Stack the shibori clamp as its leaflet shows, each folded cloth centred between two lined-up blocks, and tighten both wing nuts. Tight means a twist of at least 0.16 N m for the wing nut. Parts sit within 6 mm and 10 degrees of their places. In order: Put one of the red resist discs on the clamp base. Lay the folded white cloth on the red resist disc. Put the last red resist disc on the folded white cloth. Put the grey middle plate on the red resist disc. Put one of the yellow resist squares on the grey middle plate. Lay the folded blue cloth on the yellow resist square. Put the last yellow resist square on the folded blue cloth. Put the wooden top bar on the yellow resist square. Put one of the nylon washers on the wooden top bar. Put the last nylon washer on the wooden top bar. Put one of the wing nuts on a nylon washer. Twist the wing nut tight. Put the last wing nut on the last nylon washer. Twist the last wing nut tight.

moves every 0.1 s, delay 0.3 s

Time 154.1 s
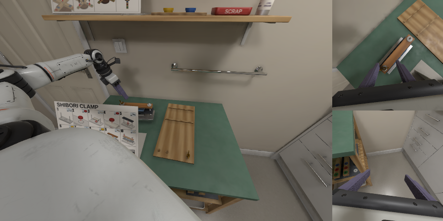C542 R621648231538571560585500447128e538603143 L436602399522595520568500426061e393538316 E542542

L549508483500510500500
L548510481500511499500e512497512
L547511479499511499500e513496512
Re500498500 L546513476499511500500e514496512
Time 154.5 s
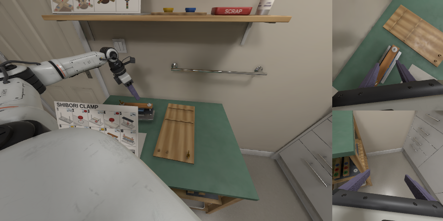C542 R621648231538571560585500447128e538603143 L457602393524596516555501416061e398537322 E542542

L544514474500511500500e514499511
L543513473500511499500e515500510
L541515470500511499500e516499510
L540515469500511500500e517499511
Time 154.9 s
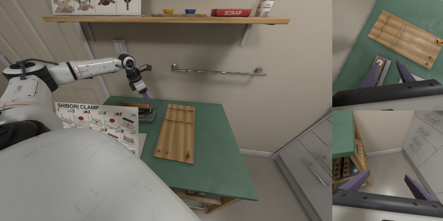C542 R621649231538571560585500447128e538603143 L478608383526596512540500408061e404537327 E542542

L538515467500511500500e519499511
L537515465500511499500
L535515464500511499500
L533515462499511500500
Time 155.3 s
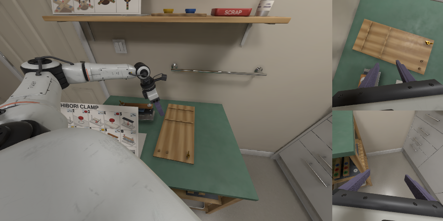C542 R621648231538571560585500447128e538603143 L496614370528596507524500403061e412536332 E542542

L532515460499511500500
L530514459500511500500
L528514458500511499500e525502509
L525514456500510499500e526501508
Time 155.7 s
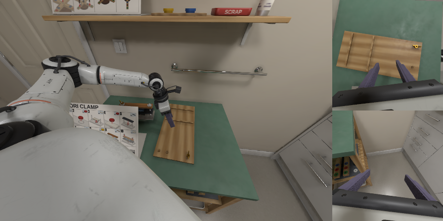C542 R621648231538571560585500447128e538603143 L511621354529596502507500400061e422537337 E542542

L523514456500510500500
L519513457500510500500
L516512461499509499500
L510511473499506500500
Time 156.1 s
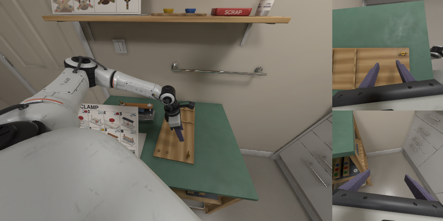C542 R621648231538571560585500447128e538603143 L523627335529596498491500400061e434539341 E542542

L505509484
L502505493
L500502498500500499500
hold
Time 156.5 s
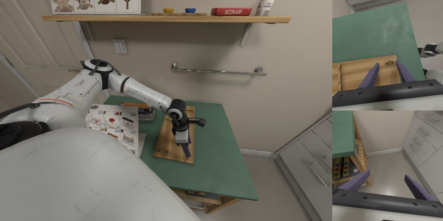C542 R621648231538571560585500447128e538603143 L529632320528596494480500402061e442542342 E542542

L500500500
hold
hold
hold
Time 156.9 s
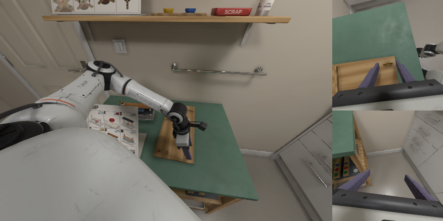C542 R621648231538571560585500447128e538603143 L530633319529596494480500402061e442542342 E542542

L500508500500500500496
L500517500
L500520500500499500500
L500518500
L500514500500499500500
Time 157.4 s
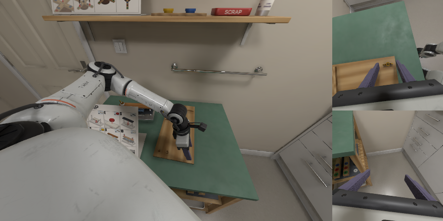C542 R621648231538571560585500447128e538603143 L530637319529596494480500402061e443544342 E542542

L500510500
Le504500500
L500501500
hold
